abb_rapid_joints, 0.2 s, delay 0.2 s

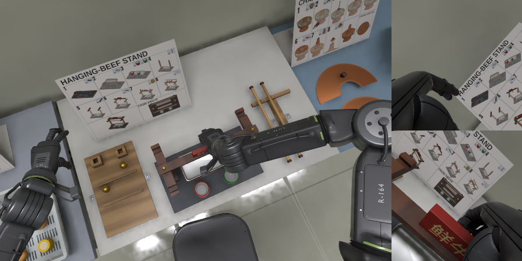R joints 99 30 -117 119 54 -60 91, 456 -39 248, -15 2 -99, 97 21 -14, 49, tips 7 9 104, 18 70 105, 3 70 105, -10 69 102, -23 71 91. L joints 69 85 -71 122 49 -43 48, 524 338 369, 33 -3 -94, -94 10 -33, 79, tips 13 6 104, 20 -84 106, 6 -87 105, -9 -33 56, -18 -33 50. Torso joints 843. Base. Camera 295 45 1047, 27 -7 -96, -25 -97 0
T_ROB_R: MoveAbsJ [99.2,29.9,-117.3,118.6,54.1,-60.0,91.2], vmax, fine, tool0;
T_ROB_R: g_MoveTo 48.5;
T_ROB_R: Set_thumb [6.9,9.3,103.7];
T_ROB_R: Set_index [18.1,70.3,104.9];
T_ROB_R: Set_middle [3.0,70.4,104.8];
T_ROB_R: Set_ring [-10.5,69.4,102.3];
T_ROB_R: Set_little [-23.4,71.1,91.4];
T_ROB_L: MoveAbsJ [68.5,85.3,-71.1,122.1,48.8,-43.5,48.0], vmax, fine, tool0;
T_ROB_L: g_MoveTo 78.9;
T_ROB_L: Set_thumb [12.7,6.2,103.9];
T_ROB_L: Set_index [19.9,-83.9,105.7];
T_ROB_L: Set_middle [5.6,-86.6,105.3];
T_ROB_L: Set_ring [-8.5,-33.4,55.8];
T_ROB_L: Set_little [-18.1,-32.5,50.4];
Set_torso [843.1];
Set_base [0.0,0.0,0.0];

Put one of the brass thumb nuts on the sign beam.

T_ROB_R: MoveAbsJ [107.3,32.2,-113.8,120.3,65.2,-61.7,85.5], vmax, fine, tool0;
T_ROB_R: g_MoveTo 48.3;
T_ROB_R: Set_thumb [6.6,8.9,103.8];
T_ROB_R: Set_index [17.8,70.7,104.9];
T_ROB_R: Set_middle [3.0,70.7,104.4];
T_ROB_R: Set_ring [-10.4,69.7,102.3];
T_ROB_L: MoveAbsJ [64.9,80.9,-77.2,115.7,54.2,-34.4,33.2], vmax, fine, tool0;
T_ROB_L: g_MoveTo 50.7;
T_ROB_L: Set_thumb [12.7,-5.8,104.5];
T_ROB_L: Set_index [19.9,-66.7,105.8];
T_ROB_L: Set_middle [5.5,-66.5,105.3];
T_ROB_L: Set_ring [-8.5,-33.4,55.1];
T_ROB_L: Set_little [-18.1,-32.8,50.1];
Set_torso [842.1];
Set_base [0.2,-0.1,0.0];
